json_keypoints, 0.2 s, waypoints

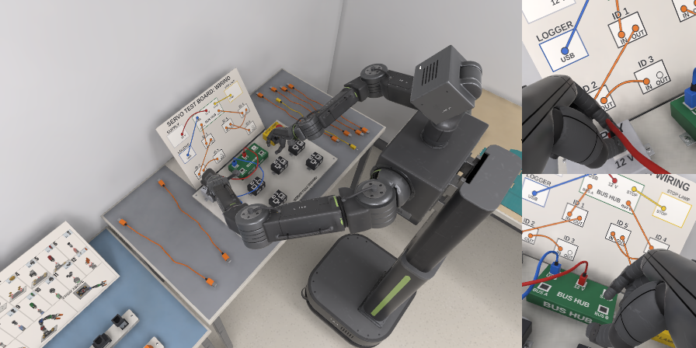R 527 60 936, 11 35 -93, 99 -11 8, 18, tips 13 18 104, 13 61 105, 5 36 62, -8 33 55, -18 33 49. L 627 266 858, 9 -38 -92, -100 0 -10, 1, tips 14 -30 104, 13 -48 106, 5 -38 53, -9 -36 47, -18 -35 43. Base. Camera -21 725 2067, 37 -40 -84, -75 -66 -2
{"right": {"points": [513.4, 17.8, 1047.5, 508.1, 62.4, 934.6, 545.5, 58.2, 937.5], "thumb": [13.1, 18.4, 104.2], "index": [12.5, 61.1, 105.2], "middle": [5.2, 36.2, 62.1], "ring": [-8.3, 33.4, 55.3], "little": [-18.2, 33.4, 49.3]}, "left": {"points": [617.0, 311.8, 968.6, 617.1, 266.2, 857.2, 637.7, 266.1, 859.1], "thumb": [14.4, -29.8, 103.8], "index": [13.3, -48.5, 105.6], "middle": [5.3, -37.8, 53.2], "ring": [-8.6, -36.0, 47.1], "little": [-18.3, -34.9, 42.6]}, "base": [0.0, 0.0, 0.000]}

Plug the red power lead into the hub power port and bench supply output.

{"right": {"points": [513.4, 18.0, 1047.6, 508.6, 62.9, 934.8, 545.8, 58.2, 937.7], "thumb": [12.6, 18.6, 104.0], "index": [12.4, 60.9, 105.2], "middle": [5.1, 36.0, 61.3], "ring": [-8.4, 34.2, 54.7], "little": [-18.0, 33.5, 49.3]}, "left": {"points": [615.7, 313.1, 956.4, 615.6, 266.9, 845.1, 636.3, 266.8, 847.1], "thumb": [17.2, -61.2, 86.3], "index": [20.6, -16.1, 86.5], "middle": [5.3, -37.8, 53.1], "ring": [-7.9, -34.5, 47.9], "little": [-17.8, -34.0, 43.3]}, "base": [0.0, -0.2, 0.000]}
